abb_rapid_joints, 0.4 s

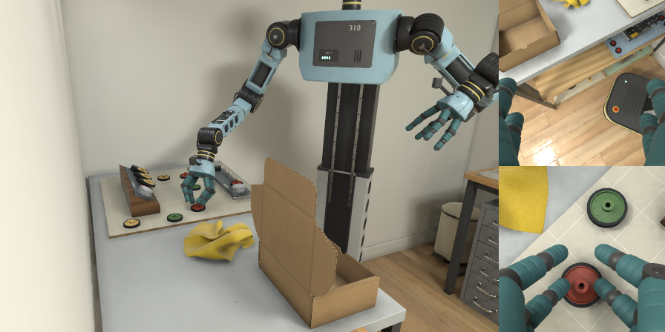R joints -8 30 -6 86 33 -44 84, 469 -347 898, 52 8 -85, 14 -99 0, 23, tips 19 -20 131, 19 19 131, -19 19 131, -19 -20 131. L joints -38 37 40 136 87 -87 32, 316 288 1165, 28 -58 -76, -92 -40 -4, 112, tips 19 66 131, 19 -66 131, -19 -66 131, -19 66 131. Torso joints 936. Base. Camera 1338 324 1374, -84 -45 -31, -48 88 2
T_ROB_R: MoveAbsJ [-8.0,29.9,-6.3,86.5,32.9,-44.1,83.9], vmax, fine, tool0;
T_ROB_R: g_MoveTo 22.8;
T_ROB_R: Set_thumb [18.6,-19.8,131.2];
T_ROB_R: Set_index [18.6,19.2,131.4];
T_ROB_R: Set_middle [-18.6,19.2,131.2];
T_ROB_R: Set_ring [-18.6,-19.6,131.5];
T_ROB_L: MoveAbsJ [-38.0,36.8,40.1,135.9,87.4,-87.0,32.1], vmax, fine, tool0;
T_ROB_L: g_MoveTo 111.7;
T_ROB_L: Set_thumb [18.6,66.1,131.0];
T_ROB_L: Set_index [18.6,-66.2,131.0];
T_ROB_L: Set_middle [-18.6,-66.2,131.0];
T_ROB_L: Set_ring [-18.6,66.2,131.0];
Set_torso [936.5];
Set_base [0.0,0.0,0.0];

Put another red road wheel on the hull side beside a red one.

T_ROB_R: MoveAbsJ [-7.5,29.5,-6.7,84.9,32.9,-43.0,83.3], vmax, fine, tool0;
T_ROB_R: g_MoveTo 15.3;
T_ROB_R: Set_thumb [18.6,-14.8,131.2];
T_ROB_R: Set_index [18.6,13.2,131.4];
T_ROB_R: Set_middle [-18.6,14.2,131.2];
T_ROB_R: Set_ring [-18.6,-13.6,131.5];
T_ROB_L: MoveAbsJ [-38.0,36.9,40.1,135.8,87.4,-87.0,32.1], vmax, fine, tool0;
